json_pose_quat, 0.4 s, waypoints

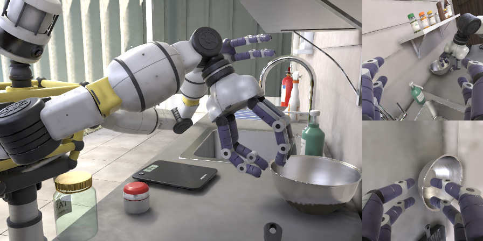R 941 138 105, 55 6 -83, 83 9 56, 39, tips 29 -32 235, 29 33 235, -29 33 235, -29 -35 234. L 710 471 349, 84 -55 -7, -52 -75 -40, 202, tips 29 117 235, 29 -117 234, -29 -117 234, -29 117 234. Camera 1205 -643 372, -55 81 -20, 83 56 -1
{"right": {"position": [0.941, 0.138, 0.105], "rotation": [0.195, 0.639, 0.713, 0.216], "gripper": 0.039, "thumb": [0.029, -0.032, 0.235], "index": [0.029, 0.033, 0.235], "middle": [-0.029, 0.033, 0.235], "ring": [-0.029, -0.035, 0.234]}, "left": {"position": [0.710, 0.471, 0.349], "rotation": [0.057, 0.644, -0.348, 0.679], "gripper": 0.202, "thumb": [0.029, 0.117, 0.235], "index": [0.029, -0.117, 0.234], "middle": [-0.029, -0.117, 0.234], "ring": [-0.029, 0.117, 0.234]}}

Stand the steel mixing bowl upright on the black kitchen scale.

{"right": {"position": [0.953, 0.139, 0.070], "rotation": [0.194, 0.638, 0.713, 0.217], "gripper": 0.027, "thumb": [0.029, -0.031, 0.235], "index": [0.029, 0.030, 0.235], "middle": [-0.029, 0.030, 0.235], "ring": [-0.029, -0.030, 0.235]}, "left": {"position": [0.709, 0.471, 0.349]}}
